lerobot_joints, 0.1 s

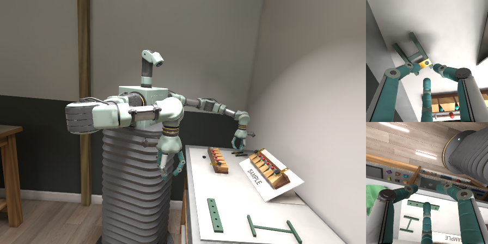R joints 94 79 -86 127 -124 117 94, 352 -383 198, 0 0 -100, -8 100 0, 44, tips 0 -30 147, 26 15 147, -26 15 147. L joints 84 51 -98 57 -114 92 -70, 570 482 72, 0 0 -100, 67 -74 0, 31, tips 0 23 146, 21 -12 146, -20 -12 146. Torso joints 435. Base. Camera 613 -1028 547, -31 93 -21, 94 34 9
{"right_j1.pos": 93.6, "right_j2.pos": 78.8, "right_j3.pos": -86.4, "right_j4.pos": 126.7, "right_j5.pos": -124.4, "right_j6.pos": 116.9, "right_j7.pos": 94.4, "right_grip.pos": 31, "right_thumb_x.pos": 0.0, "right_thumb_y.pos": -29.9, "right_thumb_z.pos": 146.5, "right_index_x.pos": 26.1, "right_index_y.pos": 14.7, "right_index_z.pos": 146.7, "right_middle_x.pos": -26.2, "right_middle_y.pos": 15.0, "right_middle_z.pos": 146.7, "left_j1.pos": 84.0, "left_j2.pos": 50.6, "left_j3.pos": -97.9, "left_j4.pos": 56.5, "left_j5.pos": -113.6, "left_j6.pos": 92.3, "left_j7.pos": -69.6, "left_grip.pos": 22, "left_thumb_x.pos": 0.0, "left_thumb_y.pos": 23.5, "left_thumb_z.pos": 146.2, "left_index_x.pos": 20.7, "left_index_y.pos": -12.0, "left_index_z.pos": 146.3, "left_middle_x.pos": -20.3, "left_middle_y.pos": -11.9, "left_middle_z.pos": 146.4, "t1.pos": 435.2, "forward.pos": 0.0, "left.pos": 0.0, "turn_left.pos": 0.0}

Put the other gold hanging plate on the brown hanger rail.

{"right_j1.pos": 93.5, "right_j2.pos": 78.8, "right_j3.pos": -86.4, "right_j4.pos": 126.7, "right_j5.pos": -124.4, "right_j6.pos": 116.9, "right_j7.pos": 94.4, "right_grip.pos": 31, "right_thumb_x.pos": 0.0, "right_thumb_y.pos": -30.0, "right_thumb_z.pos": 146.5, "right_index_x.pos": 25.9, "right_index_y.pos": 14.4, "right_index_z.pos": 146.7, "right_middle_x.pos": -25.7, "right_middle_y.pos": 14.3, "right_middle_z.pos": 147.0, "left_j1.pos": 83.2, "left_j2.pos": 50.3, "left_j3.pos": -97.7, "left_j4.pos": 55.8, "left_j5.pos": -113.4, "left_j6.pos": 91.6, "left_j7.pos": -69.6, "left_grip.pos": 22, "left_thumb_x.pos": 0.0, "left_thumb_y.pos": 23.4, "left_thumb_z.pos": 146.4, "left_index_x.pos": 20.3, "left_index_y.pos": -11.6, "left_index_z.pos": 146.7, "left_middle_x.pos": -20.3, "left_middle_y.pos": -11.7, "left_middle_z.pos": 146.6, "t1.pos": 435.2, "forward.pos": 0.0, "left.pos": 0.0, "turn_left.pos": 0.0}
